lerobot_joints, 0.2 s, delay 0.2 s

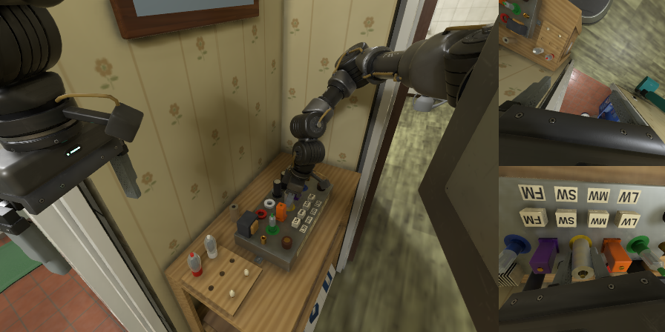R joints 67 68 -109 118 -44 -35 129, 379 -416 86, 24 -1 -97, 4 100 0, 31. L joints 121 3 -111 78 -78 34 163, 558 62 454, 0 0 -100, 0 100 0, 110. Torso joints 876. Base. Camera 308 203 671, 26 -77 -58, -96 -28 -6
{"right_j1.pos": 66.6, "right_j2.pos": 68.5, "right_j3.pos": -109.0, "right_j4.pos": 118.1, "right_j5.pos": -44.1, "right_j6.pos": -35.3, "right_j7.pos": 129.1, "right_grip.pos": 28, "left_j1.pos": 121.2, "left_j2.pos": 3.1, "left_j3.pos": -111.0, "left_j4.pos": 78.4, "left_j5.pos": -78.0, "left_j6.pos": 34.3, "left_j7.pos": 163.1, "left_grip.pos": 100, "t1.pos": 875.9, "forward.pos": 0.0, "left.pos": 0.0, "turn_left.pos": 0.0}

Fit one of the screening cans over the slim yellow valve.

{"right_j1.pos": 67.0, "right_j2.pos": 67.5, "right_j3.pos": -111.4, "right_j4.pos": 116.1, "right_j5.pos": -41.5, "right_j6.pos": -34.4, "right_j7.pos": 127.8, "right_grip.pos": 0, "left_j1.pos": 121.1, "left_j2.pos": 2.4, "left_j3.pos": -111.4, "left_j4.pos": 77.3, "left_j5.pos": -78.1, "left_j6.pos": 34.7, "left_j7.pos": 162.5, "left_grip.pos": 100, "t1.pos": 875.0, "forward.pos": 0.0, "left.pos": 0.0, "turn_left.pos": 0.0}
